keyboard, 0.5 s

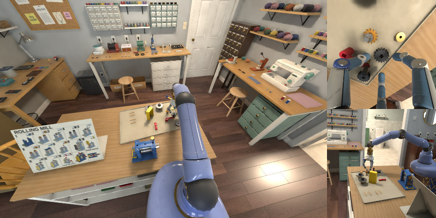R 99 720 679, 0 100 0, 94 0 35, 60, tips 0 -38 147, 33 19 147, -33 19 147. Base. Camera 784, 0 72 70, 100 0 0

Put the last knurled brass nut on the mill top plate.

> a1 f38 w1 q1
